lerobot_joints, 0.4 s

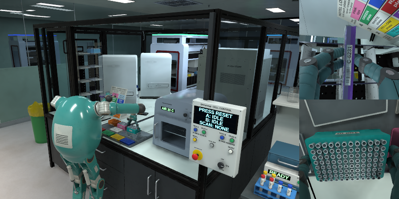R joints 71 59 -72 88 83 -77 -27, 497 -266 45, 1 0 -100, 33 94 1, 126, tips 0 -75 145, 12 74 146, -12 74 146. L joints 55 -10 -19 90 -63 -89 50, 604 98 327, 81 57 -13, -8 -11 -99, 11, tips 0 14 145, 12 -15 146, -12 -15 146. Torso joints 486. Base. Camera -1442 -1201 938, 90 35 -26, 37 -93 1
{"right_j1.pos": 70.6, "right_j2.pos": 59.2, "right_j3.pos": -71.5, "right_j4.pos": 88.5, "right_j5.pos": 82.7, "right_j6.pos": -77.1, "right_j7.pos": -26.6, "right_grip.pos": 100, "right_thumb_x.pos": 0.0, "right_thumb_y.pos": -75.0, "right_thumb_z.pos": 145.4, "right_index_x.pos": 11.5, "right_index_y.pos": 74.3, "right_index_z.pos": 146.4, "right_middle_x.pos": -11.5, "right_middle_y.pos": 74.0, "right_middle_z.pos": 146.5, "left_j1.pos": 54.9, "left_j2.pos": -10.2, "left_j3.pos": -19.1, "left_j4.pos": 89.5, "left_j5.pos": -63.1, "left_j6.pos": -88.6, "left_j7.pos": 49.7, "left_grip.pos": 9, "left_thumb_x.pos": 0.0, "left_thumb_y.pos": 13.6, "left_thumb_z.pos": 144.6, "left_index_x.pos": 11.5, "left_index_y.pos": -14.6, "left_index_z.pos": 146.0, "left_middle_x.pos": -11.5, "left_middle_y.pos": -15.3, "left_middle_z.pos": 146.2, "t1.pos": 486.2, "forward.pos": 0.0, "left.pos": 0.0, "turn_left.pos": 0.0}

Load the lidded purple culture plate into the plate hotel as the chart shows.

{"right_j1.pos": 70.7, "right_j2.pos": 59.3, "right_j3.pos": -71.5, "right_j4.pos": 88.6, "right_j5.pos": 82.7, "right_j6.pos": -77.1, "right_j7.pos": -26.5, "right_grip.pos": 100, "right_thumb_x.pos": 0.0, "right_thumb_y.pos": -75.1, "right_thumb_z.pos": 145.3, "right_index_x.pos": 11.5, "right_index_y.pos": 74.5, "right_index_z.pos": 145.8, "right_middle_x.pos": -11.5, "right_middle_y.pos": 73.6, "right_middle_z.pos": 146.7, "left_j1.pos": 70.4, "left_j2.pos": -11.3, "left_j3.pos": -12.4, "left_j4.pos": 69.6, "left_j5.pos": -68.9, "left_j6.pos": -96.7, "left_j7.pos": 57.2, "left_grip.pos": 0, "left_thumb_x.pos": 0.0, "left_thumb_y.pos": -2.9, "left_thumb_z.pos": 137.0, "left_index_x.pos": 11.5, "left_index_y.pos": -0.9, "left_index_z.pos": 140.6, "left_middle_x.pos": -11.5, "left_middle_y.pos": -0.7, "left_middle_z.pos": 140.3, "t1.pos": 486.0, "forward.pos": -0.1, "left.pos": 0.3, "turn_left.pos": 0.0}
